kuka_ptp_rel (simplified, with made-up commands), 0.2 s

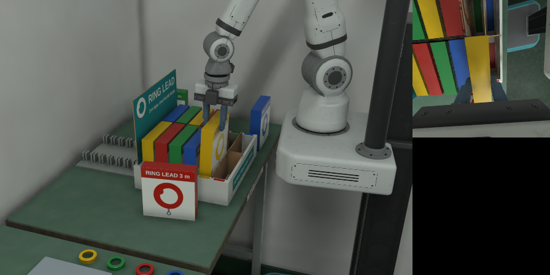R joints -23 9 143 -3 27 123, 352 118 202, 4 -1 -100, -99 12 -4, 35. Torso joints 579. Base. Camera 98 1380 772, 19 -88 -43, -98 -22 1

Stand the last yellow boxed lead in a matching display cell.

PTP_REL {A1 0.05, A2 4.74, A3 0.93, A4 -0.86, A5 -5.68, A6 0.88}
GRIP(31.3)
